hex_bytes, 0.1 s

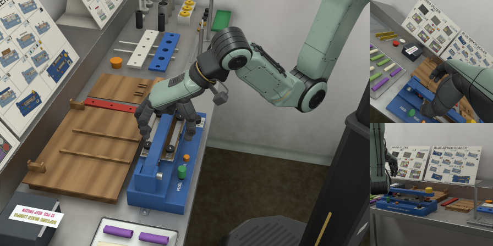R -14 645 723, -1 100 -1, -99 -1 11, 79, tips 19 7 148, 31 105 150, 8 106 150, -14 48 80. Base. Camera 855, 3 65 76, 100 -4 0

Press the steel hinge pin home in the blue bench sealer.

7ED7F97EB80080080050B800800800800800800800800800800800800800800800
